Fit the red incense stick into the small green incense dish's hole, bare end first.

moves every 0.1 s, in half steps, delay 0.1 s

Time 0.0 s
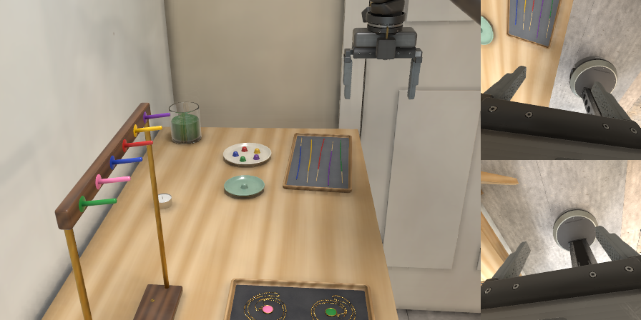C526 R669568497500600500599500489110e722490458 L565587497500600500599500489110e544500440

hold
R500506500 L500506500
R500518500e500518500 L500518500e500518500
R500536500e500536500 L500536500e500536500
R500550500e501550501 L500550500e500550500
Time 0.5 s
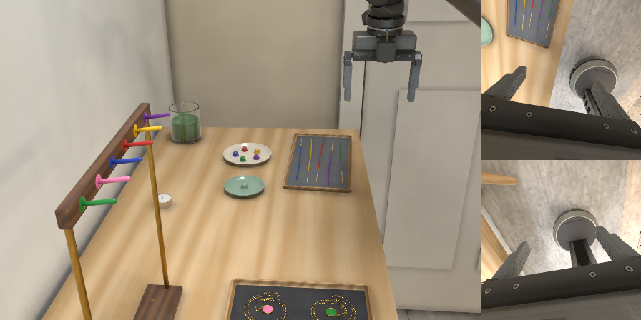C526 R669571497500600500599500489110e722494459 L565590497500600500599500489110e544503440

R500556500e502552504 L500556500e499552501
R501554499e503550503 L501554499e499550501
R501542499e500544497 L501542499e501544499
R501524499e498532493 L500524500e503532497
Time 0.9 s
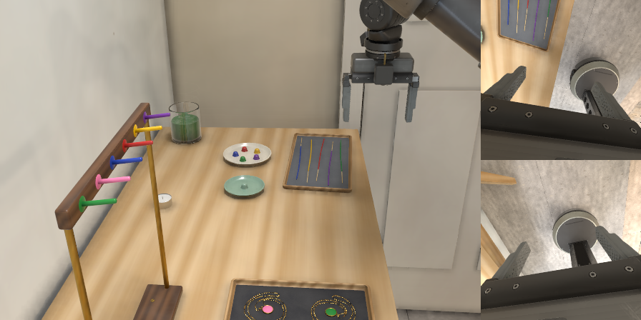C526 R669582497500600500599500489110e722503459 L565601497500600500599500489110e544513440

L500506500
R500500500
hold
hold
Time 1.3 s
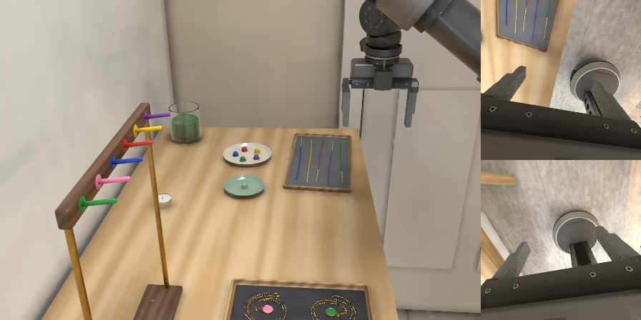C526 R669582497500600500599500489110e722505458 L565601497500600500599500489110e544515440

hold
L485508516499500501460
L468516533497502500460
L449528553493504502460
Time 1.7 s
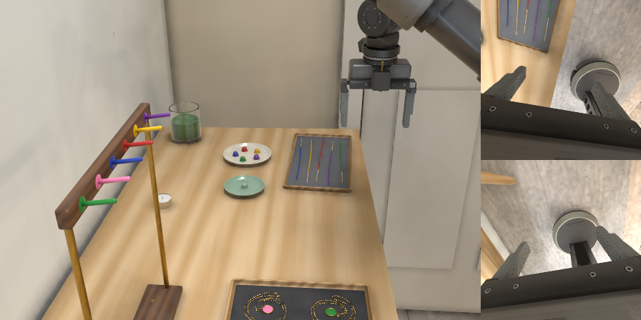C526 R669582497500600500599500489110e722505458 L562603499500600499599500489104e545515442

L439534564490504502460
L436540571487506502460
L436544571485508502460
L439550564482510505473
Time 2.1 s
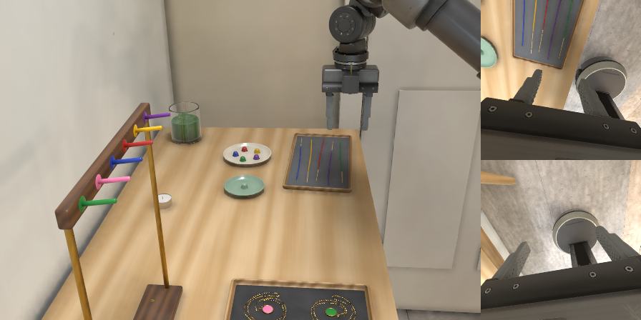C526 R669583497500600500599500489110e722505458 L550610512499600490599499485047e552519459

L447554555481510507500
L462554539485508505500
L477550525489506503500
L491530510494504503500
